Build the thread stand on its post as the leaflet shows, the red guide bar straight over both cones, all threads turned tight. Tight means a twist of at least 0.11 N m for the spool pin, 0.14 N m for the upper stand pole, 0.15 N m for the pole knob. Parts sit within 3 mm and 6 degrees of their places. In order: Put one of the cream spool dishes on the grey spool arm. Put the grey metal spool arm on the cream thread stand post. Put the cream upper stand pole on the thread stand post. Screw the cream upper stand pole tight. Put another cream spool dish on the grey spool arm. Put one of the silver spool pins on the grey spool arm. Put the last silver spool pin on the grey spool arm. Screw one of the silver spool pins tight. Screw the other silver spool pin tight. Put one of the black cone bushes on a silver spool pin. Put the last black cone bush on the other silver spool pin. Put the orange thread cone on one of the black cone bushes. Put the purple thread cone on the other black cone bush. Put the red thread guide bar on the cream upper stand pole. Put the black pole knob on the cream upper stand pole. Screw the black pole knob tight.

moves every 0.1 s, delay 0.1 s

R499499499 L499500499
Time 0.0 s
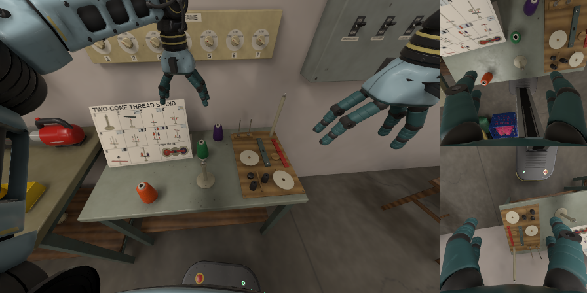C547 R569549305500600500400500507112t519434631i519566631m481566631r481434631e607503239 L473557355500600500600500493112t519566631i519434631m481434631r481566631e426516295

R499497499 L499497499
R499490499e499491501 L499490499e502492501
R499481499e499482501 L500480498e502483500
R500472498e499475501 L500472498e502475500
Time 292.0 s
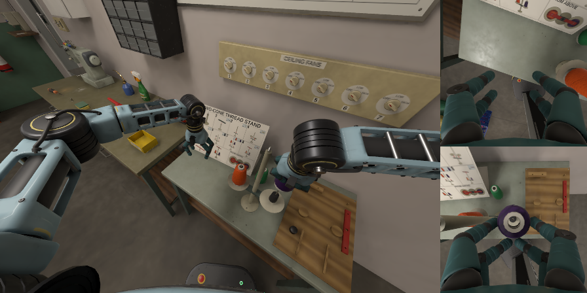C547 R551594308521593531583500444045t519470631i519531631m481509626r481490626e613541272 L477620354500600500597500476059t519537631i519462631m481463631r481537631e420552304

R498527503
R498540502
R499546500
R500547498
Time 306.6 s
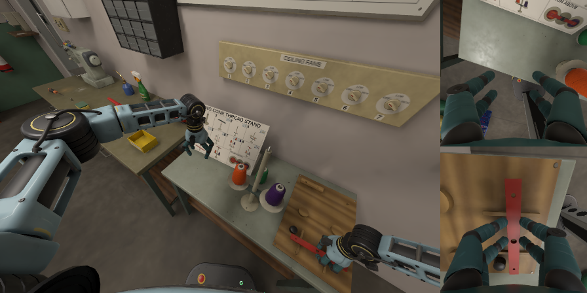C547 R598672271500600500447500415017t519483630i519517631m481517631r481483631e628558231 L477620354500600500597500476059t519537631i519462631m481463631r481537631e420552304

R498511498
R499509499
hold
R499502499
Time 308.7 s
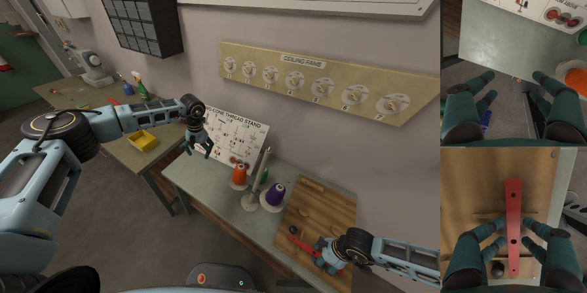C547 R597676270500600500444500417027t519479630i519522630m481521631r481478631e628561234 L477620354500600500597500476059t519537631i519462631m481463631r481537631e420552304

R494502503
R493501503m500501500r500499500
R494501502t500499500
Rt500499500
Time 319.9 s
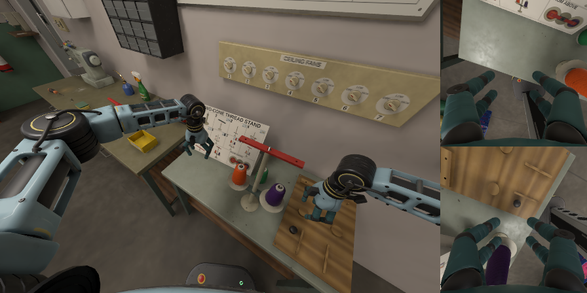C547 R578631297500600499482499402042t519471631i519529631m481529631r481471631e628556241 L477620354500600500597500476059t519537631i519462631m481463631r481537631e420552304

R494566490501494500500
R494566490501494500500
R495563492501494500500
R496557493501495500500
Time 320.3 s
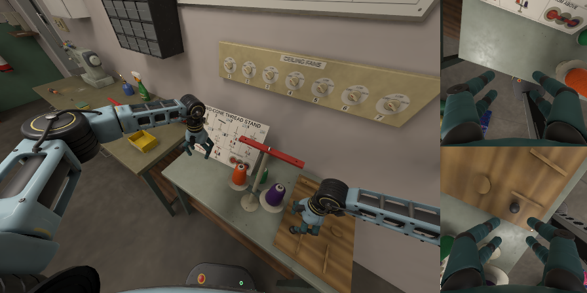C547 R577653294500600499490499401042t519471631i519529631m481529631r481471631e626561247 L477620354500600500597500476059t519537631i519462631m481463631r481537631e420552304

R497539496
R498520497
hold
hold
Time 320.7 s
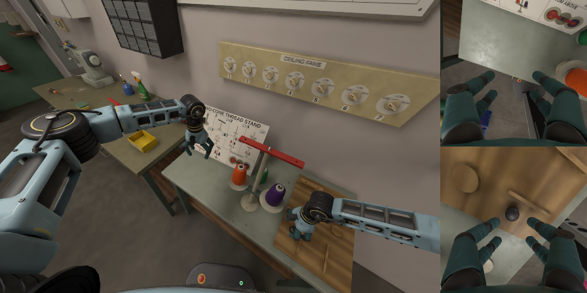C547 R576666293500600499493499400042t519471631i519529631m481529631r481471631e623567252 L477620354500600500597500476059t519537631i519462631m481463631r481537631e420552304

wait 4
R499499500
hold
hold
R498511500
R497522501e492509515
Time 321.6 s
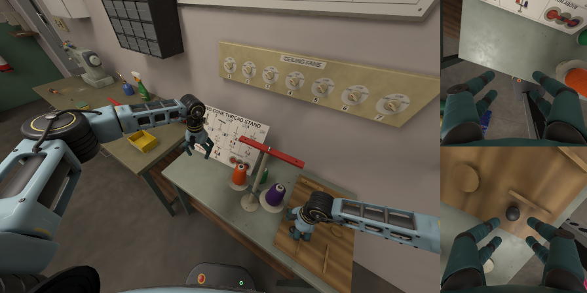C547 R576666293500600500493500400042t519471631i519529631m481529631r481471631e623567252 L477620354500600500597500476059t519537631i519462631m481463631r481537631e420552304

R498530501
R499528500
R499519499
hold
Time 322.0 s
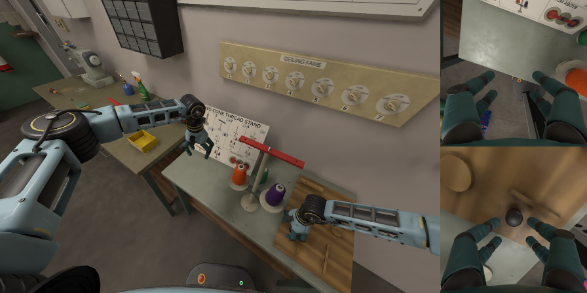C547 R575675294500600499493499400042t519471631i519529631m481529631r481471631e621571256 L477620354500600500597500476059t519537631i519462631m481463631r481537631e420552304

hold
hold
Rt500506500i500494500m500494500r500506500
Rt500512500i500488500m500487500r500512500
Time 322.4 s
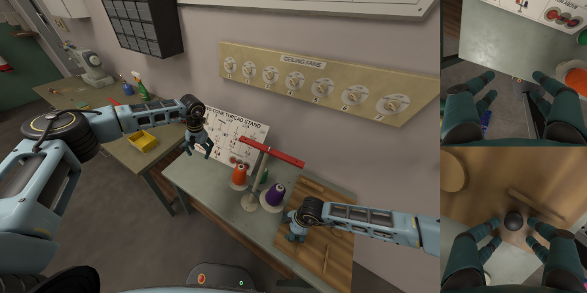C547 R575677294500600500493500400042t519471631i519529631m481529631r481471631e620572257 L477620354500600500597500476059t519537631i519462631m481463631r481537631e420552304

Rt500512500i500488500r500512500
Rt500503499i500495499m500495499r500505499
Rt500506497i500489496m500491496r500509496
Rt500511496i500482493m500486494r500515494
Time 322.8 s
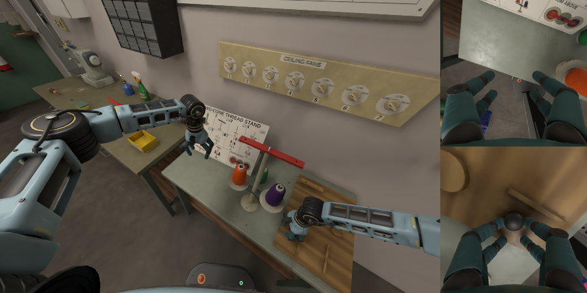C547 R575677293500600500493500400026t519480632i519522632m481518631r481481631e620572257 L477620354500600500597500476059t519537631i519462631m481463631r481537631e420552304

R500497500500499499500t500513495i500480492m500484493r500516493 L499499499
R502488502500497500500t500514495i500480492m500487495r500513495
R507479507500492500500i500479492
R519479518500480500500t500513496r500505499
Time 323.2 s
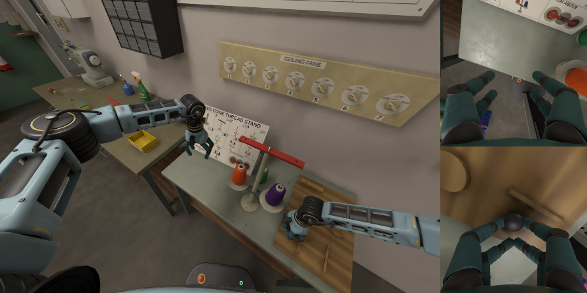C547 R575676294500600500494500400024t519481630i519520631m481506626r481494626e620571257 L477620354500600500597500476059t519537631i519462631m481463631r481537631e420552304

R531486528500468500500m500495498
R536489535500459500500
R532485536500455500500
R520474531500453500500
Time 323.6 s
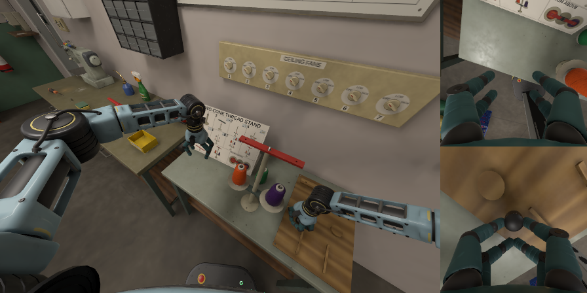C547 R584670302500600500525500403024t519481630i519520631m481506626r481494627e622567256 L477620354500600500597500476059t519537631i519462631m481463631r481537631e420552304

R508462526500453500500
R496450521501453500500e502482503
R488443518501453500500e502480503
R484440517500452500500
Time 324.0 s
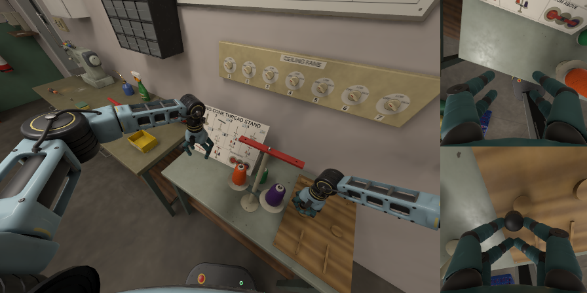C547 R589659312500600500572500431024t519481630i519520631m481506626r481494627e622563257 L477620354500600500597500476059t519537631i519462631m481463631r481537631e420552303

R483439517500452500500
R483438518499452500500
R483438519499453500500
R483437520499453500500
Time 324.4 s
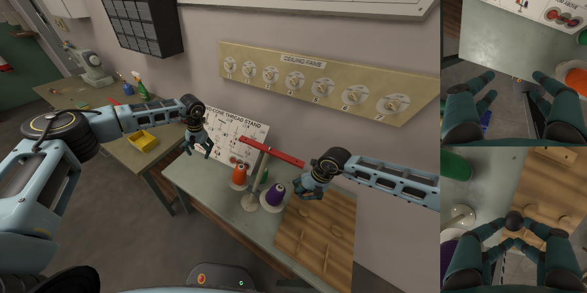C547 R584639318500600501598500481024t519481630i519520631m481506626r481494627e623556257 L477620354500600500597500476059t519537631i519462631m481463631r481537631e420552304

R482437521500453500500
R482437522500452500500
R482438524500453500500e486479524
R482438525500453500500
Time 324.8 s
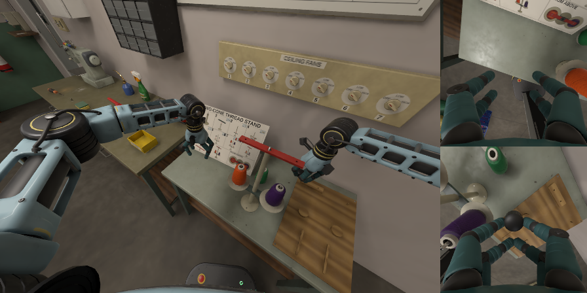C547 R578617325500600501593500535024t519481630i519520631m481506626r481494627e621551262 L477620354500600500597500476059t519537631i519462631m481463631r481537631e420552304

R481438526500453500500
R481437526500452500500
R480438525500452500500
R478439524500453500500
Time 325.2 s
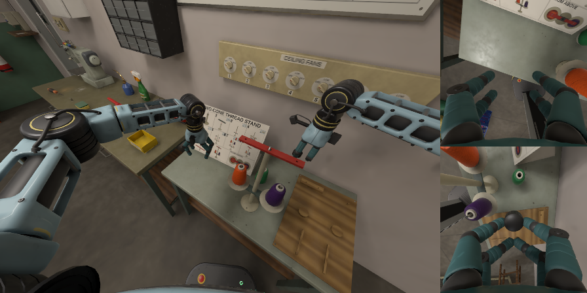C547 R572596334500600500560500580024t519481630i519520631m481506626r481494627e615544270 L477619354500600500597500476059t519537631i519462631m481463631r481537631e420552303

R476443522500453500500
R472451513500453500500
R467462500500453500500e478484516
R461475484500453500500e486488509
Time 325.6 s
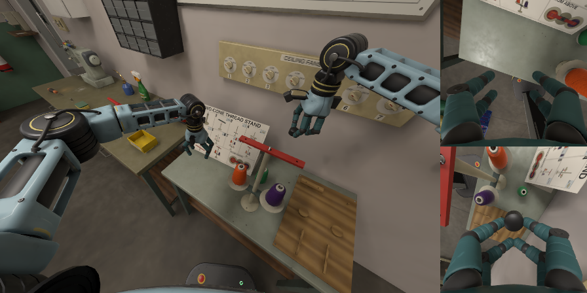C547 R564576342500600500508500600024t519481630i519520631m481506626r481494627e606537279 L477619354500600500597500476059t519537631i519462631m481463631r481537631e420552303

R458487472501454500500e492493505
R460498467500459501500e496499503
R466506469500467501500
R478508479499479501500
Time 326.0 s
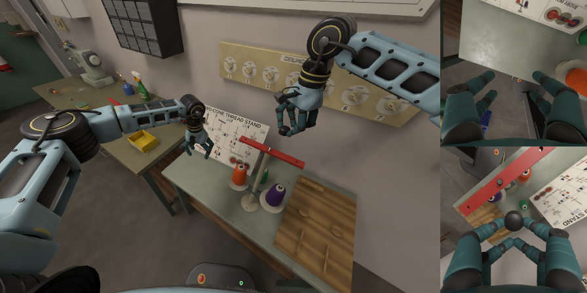C547 R551570335500600501456500590024t519481630i519520631m481506626r481494627e603534281 L477620354500600500597500476059t519537631i519462631m481463631r481537631e420552303

hold
hold
hold
R499500498500500500500
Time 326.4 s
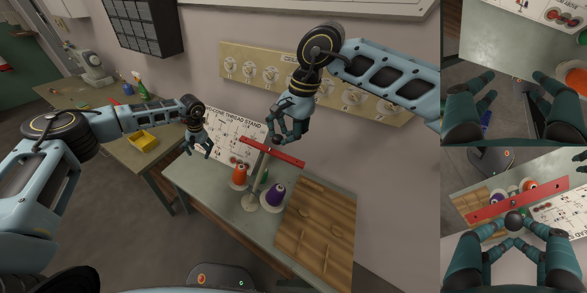C547 R546572330500600500440500580024t519481630i519520631m481506626r481494627e603535281 L477620354500600500597500476059t519537631i519462631m481463631r481537631e420552303

hold
R496501495
R489502491
R486504488
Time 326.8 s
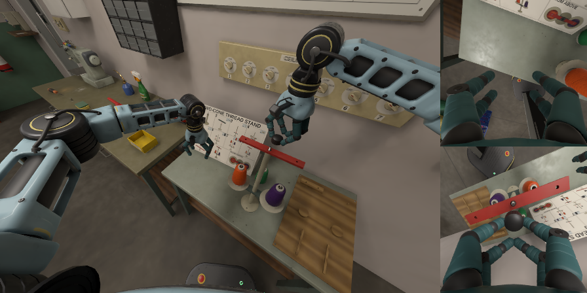C547 R545573330500600500440500580024t519481630i519520631m481506626r481494627e602535281 L477620354500600500597500476059t519537631i519462631m481463631r481537631e420552303

R487504489
R491504492
R496504495
hold
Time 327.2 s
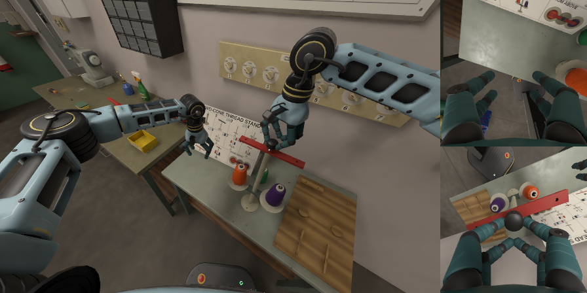C547 R541574326500600500440500580024t519481630i519520631m481506626r481494627e602535282 L477620354500600500597500476059t519537631i519462631m481463631r481537631e420552303

R500503498
hold
hold
hold
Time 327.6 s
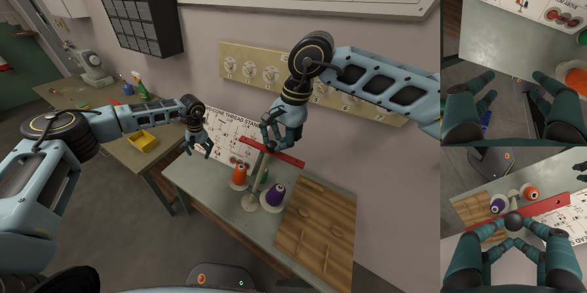C547 R541575326500600500440500580024t519481630i519520631m481506626r481494627e602535282 L477620354500600500597500476059t519537631i519462631m481463631r481537631e420552303

hold
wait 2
R500500498
hold
hold
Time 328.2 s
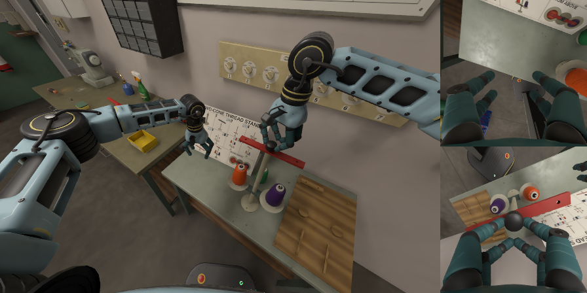C547 R541575326500600500440500580024t519481630i519521631m481506626r481494627e602535282 L477620354500600500597500476059t519537631i519462631m481463631r481537631e420552303

hold
R500501497500505500500
R501502497500511500500
R501503496500520500500
R502503494500529500500
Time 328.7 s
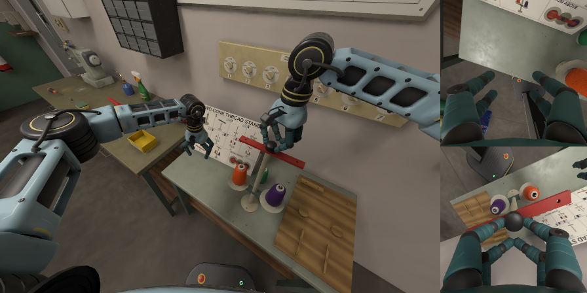C547 R541576326500600500444500583024t519481630i519521631m481506626r481494627e602535282 L477620354500600500597500476059t519537631i519462631m481463631r481537631e420552303

R502502491500544500500e504495495
R501500489500558499500
R499500487500567499500
R496500487500570499500
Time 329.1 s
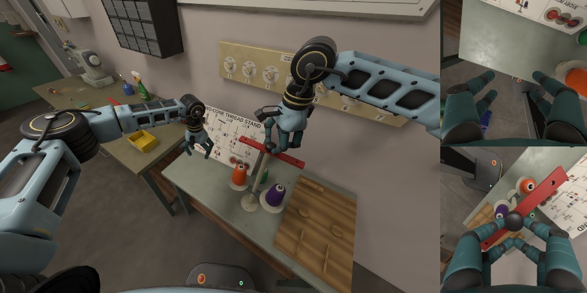C547 R542577324500600500487500599024t518481630i519521631m481506626r481494627e604534280 L477620354500600500597500476059t519537631i519462631m481463631r481537631e420552303

R494500488499571500500e500492497
R492500489499572500500e498490498
R490500491499572500500e496489499
R489500493500572500500
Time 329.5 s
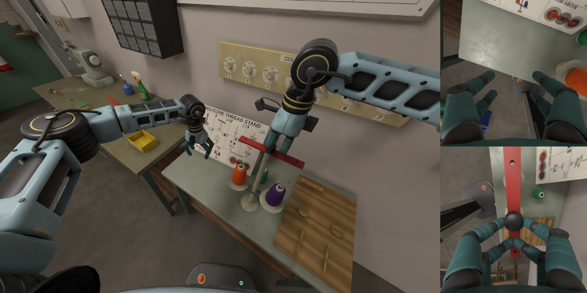C547 R540577320500600500565500576024t518481630i519521631m481506626r481494627e604532279 L477620354500600500597500476059t519537631i519462631m481463631r481537631e420552303

R488500495500571500500
R488500497500571500500
R488500500499571500500e489489504
R488500503499572500500e488488504
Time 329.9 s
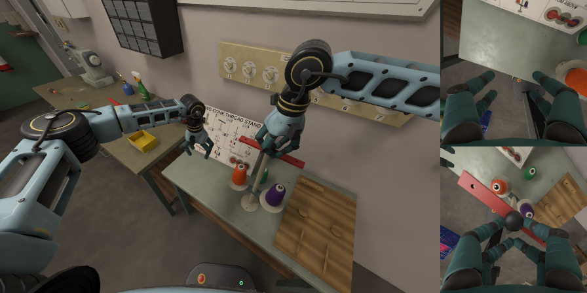C547 R537577319500600501600500501024t518481631i519520631m481506626r481494627e602528279 L477620354500600500597500476059t519537631i519462631m481463631r481537631e420552303

R489500505499572500500e487487504
R491500506500572500500e487488503
R493500508500572500500e488488502
R495500509500572499500
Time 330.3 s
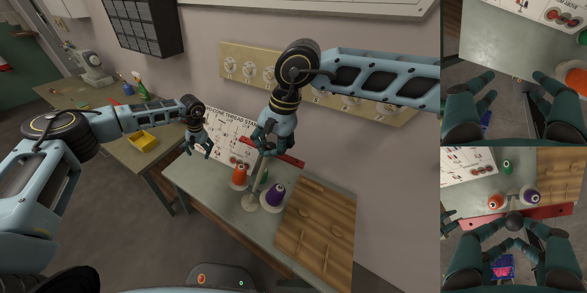C547 R533577320500600500567500426024t519481631i519520631m481506626r481494627e598524280 L477620354500600500597500476059t519537631i519462631m481463631r481537631e420552303

R498500510500572500500
R500500510500571500500
R502500509500571500500
R505500509500571499500e493489498
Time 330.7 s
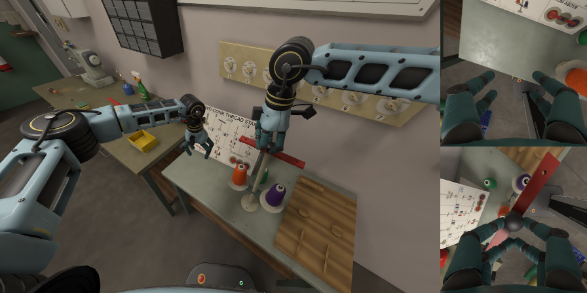C547 R532577324500600500488500401024t519481631i519520631m481506626r481494627e595520280 L477620354500600500597500476059t519537631i519462631m481463631r481537631e420552303

R507500507500572499500e494488496
R508500506500572500500e496488494
R510500503500572500500
R511500501500572500500
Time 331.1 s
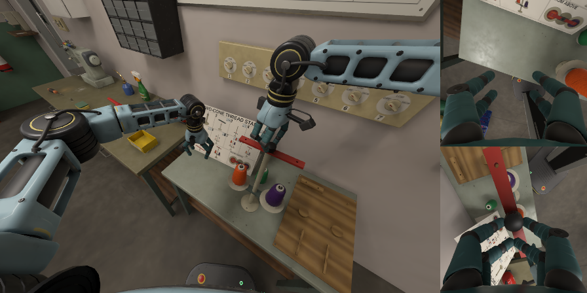C547 R534577327500600500418500443024t518480631i519520631m481506626r481494627e593516278 L477620354500600500597500476059t519537631i519462631m481463631r481537631e420552303

R511500499500572499500
R510500496500568499500
R507500496500548500500
R503500497500525500500
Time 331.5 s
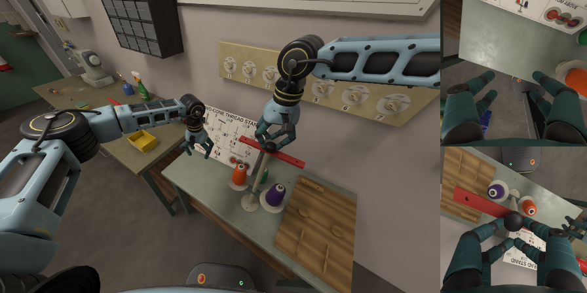C547 R538577328500600500403500523024t518480631i519520631m481506626r481494627e593512275 L477620354500600500597500476059t519537631i519462631m481463631r481537631e420552303

hold
hold
hold
R499500498500498500500t500510497i500484494m500496498r500503498
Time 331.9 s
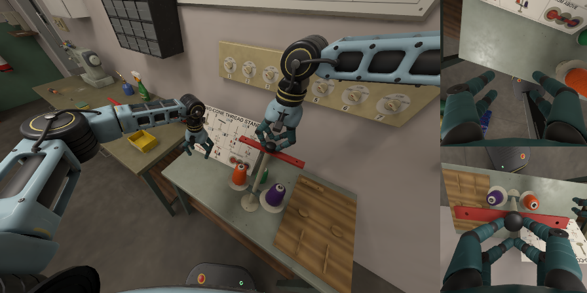C547 R539577328500600500410500544024t518480631i519520631m481506626r481494627e593511274 L477620354500600500597500476059t519537631i519462631m481463631r481537631e420552303

R498500498500494500500t500503499i500494498m500499499r500501499
R497500499500485500500t500499500i500501500m500501500r500499500
R495499499501473500500t500497500i500503500m500503500r500497500
R492499499501457500500t500495500i500505500m500505501r500495501
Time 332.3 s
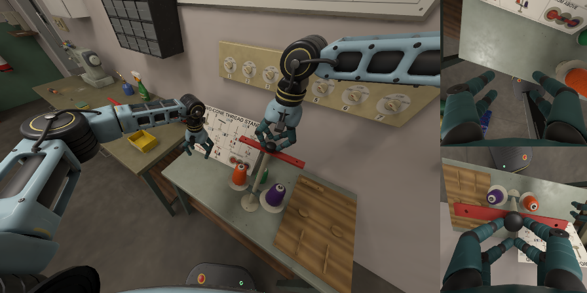C547 R539577328500600500406500535027t518479631i519521631m481507627r481493627e594512274 L477620354500600500597500476059t519537631i519462631m481463631r481537631e420552303

R490499499501443500500t500493500i500507500m500513503r500486503e498509509
R490500498501435500500t500494500i500504500m500515503r500485503e498510510
R490500497500432500500t500498500m500513503r500486503e499510509
R491500494500432501500t500501500m500509502e501511508
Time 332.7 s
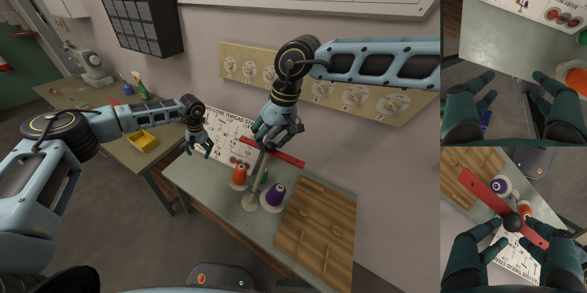C547 R536577328500600500404500471039t518472631i519527631m481519629r481481629e594514277 L477620354500600500597500476059t519537631i519462631m481463631r481537631e420552303

R492499492500432501500r500495501
R493499490501432501500m500503501r500497501
R495499489501432501500
R497500488501432500500
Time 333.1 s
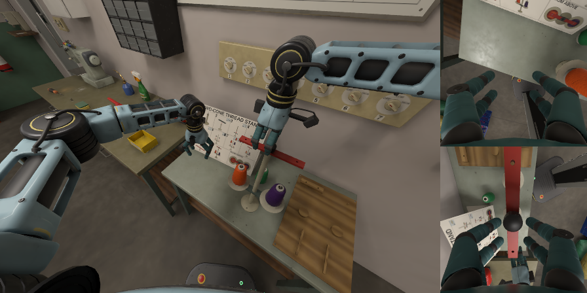C547 R533577325499600500455500411038t518473631i519527631m481525631r481474631e594518279 L477620354500600500597500476059t519537631i519462631m481463631r481537631e420552303

R499500488501432500500m500501500
R501499488501432500500e507510501
R503499489500431501500e507509500
R506499489500431500500
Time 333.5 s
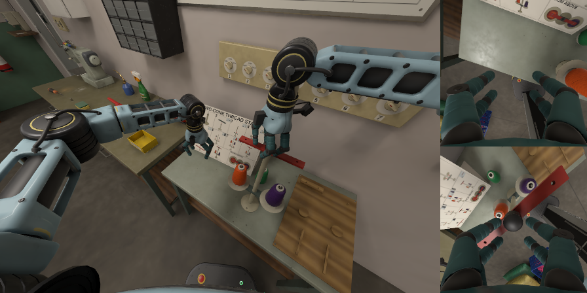C547 R533577322500600500534501406038t518473631i519527631m481526631r481474631e597522280 L477620354500600500597500476059t519537631i519462631m481463631r481537631e420552303

R507500491500432500500
R509500492500432500500
R510500494500432500500
R511499496500431501500e508511498
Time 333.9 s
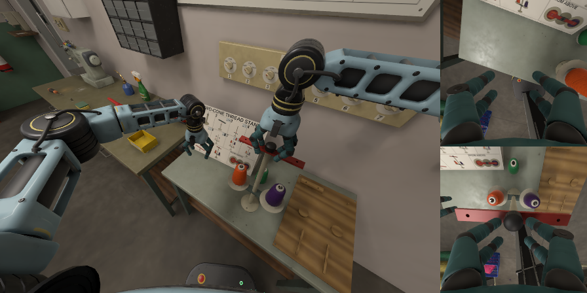C547 R535577319500600500592500460038t518473631i519527631m481526631r481474631e600526279 L477620354500600500597500476059t519537631i519462631m481463631r481537631e420552303

R511499499500431501500e507509498
R510500501500432501500e506509499
R510500503501432500500e504510501
R509500505501432500500e503510502
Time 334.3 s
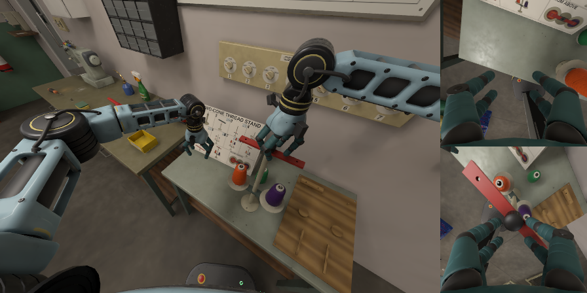C547 R539577319500600499592501539038t518473631i519527631m481526631r481474631e603529279 L477620354500600500597500476059t519537631i519462631m481463631r481537631e420552303

R508499506501432500500e501510503
R506499507500432500500e499508504
R504500509500431500500e498508505
R501500510500431500500e496506506
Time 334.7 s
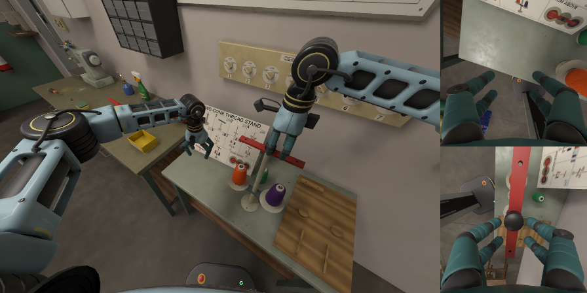C547 R541576322500600500535500593038t518473631i519527631m481526631r481474631e604533279 L477620354500600500597500476059t519537631i519462631m481463631r481537631e420552303

R499500510500431501500
R497499509501432501500
R496499508501435500500
R496499505501454500500
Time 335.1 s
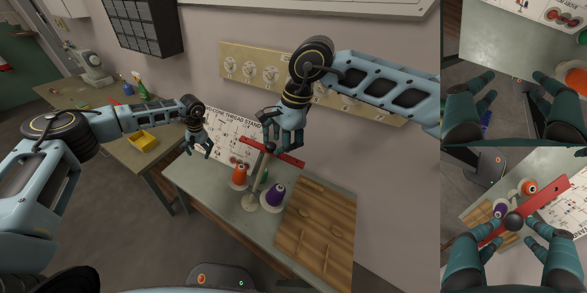C547 R541577325500600499465500594038t518473631i519527631m481526631r481474631e603535281 L477620354500600500597500476059t519537631i519462631m481463631r481537631e420552303

hold
R499500500500492500500
hold
hold
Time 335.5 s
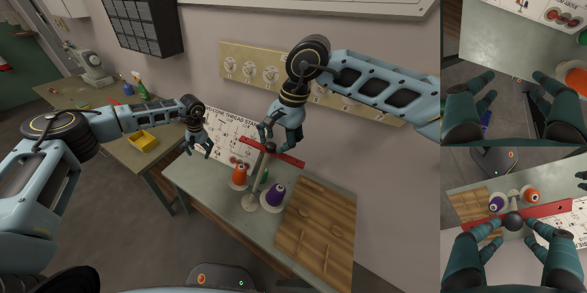C547 R541577327500600500431500572038t518473631i519527631m481526631r481474631e602536283 L477620354500600500597500476059t519537631i519462631m481463631r481537631e420552303

hold
Rt500512500i500488500m500488500r500512500
hold
Rt500511500i500488500m500489500r500511500
Rt500503498i500494498m500495498r500505498
Rt500509495i500483493m500489494r500512494
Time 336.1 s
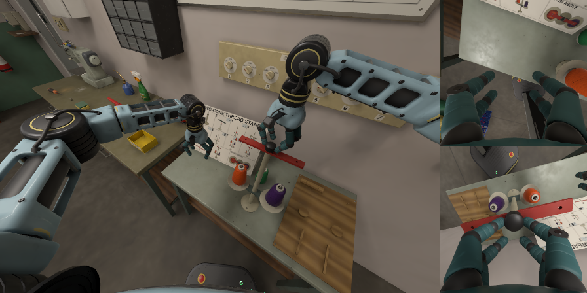C547 R541576327500600500431500572025t518480632i519522632m481516631r481484631e602536283 L477620354500600500597500476059t519537631i519462631m481463631r481537631e420552303

Rt500515492i500474487m500481489r500519489
R501499497500513500500m500483491
R503499493500535500500t500518493i500474488m500487494r500513493
R504498490500556500500r500511496e505494494
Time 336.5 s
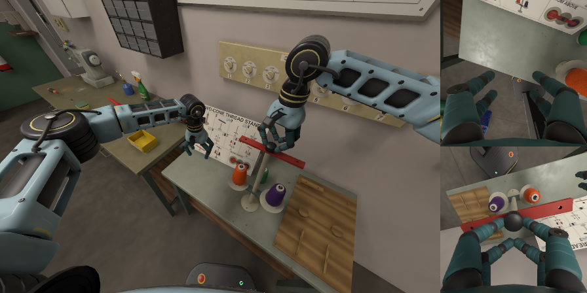C547 R541577326500600500433500575024t518480630i519520631m481506625r481495626e602536282 L477620354500600500597500476059t519537631i519462631m481463631r481537631e420552303

R503498488500567499500e505492493
R501498487500570499500e504490493
R499498487499571500500
R496499487499571500500
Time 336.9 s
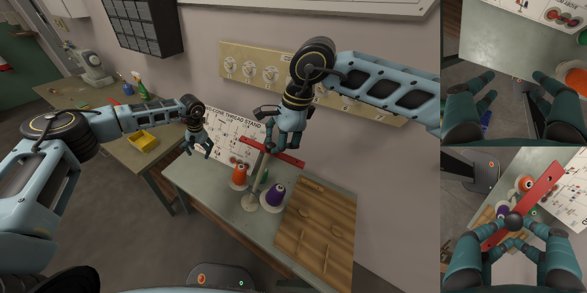C547 R542577323501600500498500600023t518481630i519520631m481506626r481495627e604534280 L477620354500600500597500476059t519537631i519462631m481463631r481537631e420552303

R494499488500571500500
R492499490500571500500
R490498492500572500500e496489499
R489498494500572500500e494488500
